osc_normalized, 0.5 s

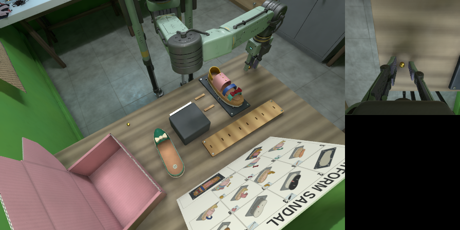R 455 334 820, 0 0 -100, 28 -96 0, 30. Base. Camera 945 -100 1441, -48 2 -88, 24 96 -11

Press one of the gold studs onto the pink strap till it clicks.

[0.000, 0.000, -0.004, 0.000, 0.000, 0.000, 1.00, 0.000, 0.000, 0.000]
